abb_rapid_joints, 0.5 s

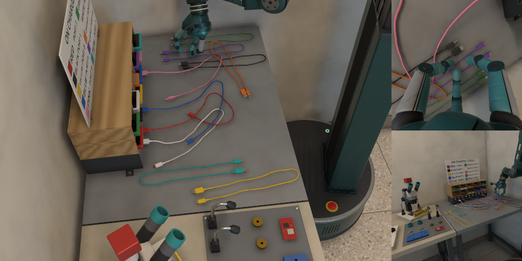R joints 17 18 76 30 -113 34, 490 -53 52, 30 5 -95, 62 -77 15, 23, tips 0 -15 153, 26 15 152, -13 8 153. Torso joints 735. Base. Camera 245 1081 1058, 13 -61 -78, -99 -14 -6
MoveAbsJ [17.2,18.2,76.5,29.8,-112.9,34.5], vmax, fine, tool0;
g_MoveTo 23.3;
Set_thumb [0.0,-14.9,152.5];
Set_index [25.8,14.9,152.5];
Set_middle [-13.1,7.6,152.9];
Set_torso [735.3];
Set_base [0.0,0.0,0.0];

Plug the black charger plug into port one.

MoveAbsJ [12.1,24.6,62.3,25.2,-110.1,37.2], vmax, fine, tool0;
g_MoveTo 23.7;
Set_thumb [0.0,-14.8,152.5];
Set_index [26.7,15.4,152.7];
Set_middle [-13.3,7.5,152.6];
